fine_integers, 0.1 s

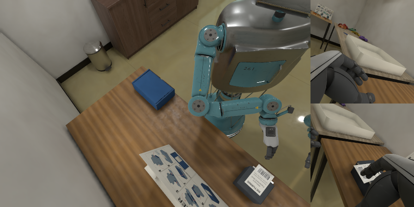R 465 33 134, 13 20 -97, 99 -12 10, 91, tips 15 -7 124, 21 96 127, 4 101 125. L 559 200 120, 70 -63 -32, -68 -73 -6, 28, tips 15 -26 124, 21 -69 126, 4 -69 125. Base. Camera 672 -365 960, -46 -16 -88, -7 99 -14
46547,3346,13414,-22808,-20395,-3504,9063,1516,-709,12432,2095,9627,12699,385,10080,12533,55906,19959,11951,21068,-8852,15440,2822,1491,-2559,12437,2086,-6879,12584,410,-6882,12549,0,0,0

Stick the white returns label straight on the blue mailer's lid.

46562,3391,13374,-22801,-20397,-3508,9088,1529,-746,12424,2119,10039,12498,379,10057,12535,55918,19992,11928,21075,-8843,15443,2874,1509,-2559,12443,2082,-6875,12586,406,-6948,12568,-22,-40,-4
